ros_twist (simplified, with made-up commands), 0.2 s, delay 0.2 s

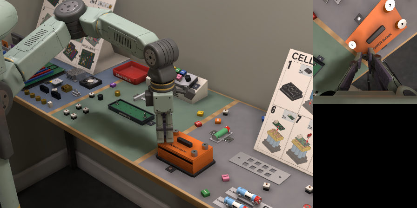R 445 -415 73, 0 0 -100, -90 -44 0, 15. Base. Camera -648 -953 856, 78 40 -49, 43 -90 -5

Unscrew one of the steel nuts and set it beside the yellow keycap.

twist: {linear: {x: 0.002, y: 0.000, z: 0.000}, angular: {x: 0.00, y: 0.00, z: 2.23}}
gripper: {position: 0.008}
cmd_vel: {linear: {x: 0.000, y: 0.000}, angular: {z: 0.00}}
